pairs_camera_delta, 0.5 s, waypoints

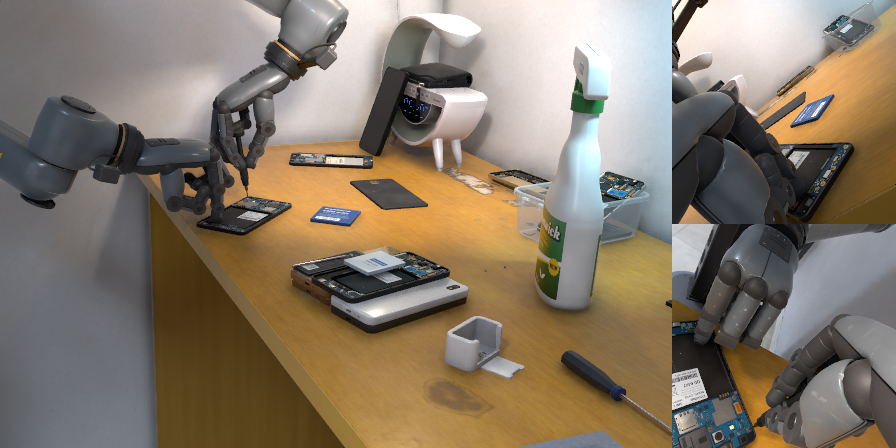R -130 -92 1218, -3 94 33, -97 4 -22, 0, tips 17 38 123, 24 53 124, 6 55 124, -14 43 56. L -157 -17 1145, 39 77 50, -79 56 -24, 0, tips 23 -44 81, 23 -40 121, 6 -44 75, -13 -40 67. Base. Camera 377, 4 -95 -32

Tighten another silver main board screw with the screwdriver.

R: position x=+0 y=+3 z=+1 rotation rx=-0.1 ry=+0.0 rz=+0.2 thumb thumb_x=+1 thumb_y=+22 thumb_z=-9 index index_x=+0 index_y=-6 index_z=-2 middle middle_x=+0 middle_y=-18 middle_z=-10 ring ring_x=+0 ring_y=+0 ring_z=+0 | L: position x=+0 y=+6 z=+4 rotation rx=+0.2 ry=-0.2 rz=+0.5 thumb thumb_x=+0 thumb_y=+0 thumb_z=-1 index index_x=+0 index_y=+4 index_z=-2 middle middle_x=+0 middle_y=+0 middle_z=+1 ring ring_x=+0 ring_y=+0 ring_z=+0 | base forward=+0 left=+0 turn_left=+0.0
